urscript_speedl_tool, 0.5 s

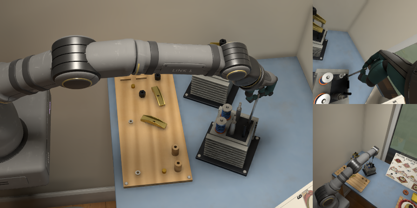R 245 884 755, 0 100 0, 89 0 46, 0, tips 15 30 90, 16 45 92, 6 37 53. Base. Camera 1071, 0 77 64, 100 0 0

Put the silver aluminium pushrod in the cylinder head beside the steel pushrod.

speedl(in_tool([0.003, -0.009, 0.080, 0.00, 0.00, 0.00]), a=5)
rq_move(255)
set_thumb([0.000, 0.000, 0.000])
set_index([0.000, 0.000, 0.000])
set_middle([0.000, 0.000, 0.000])
set_base([0.000, 0.000, 0.000])
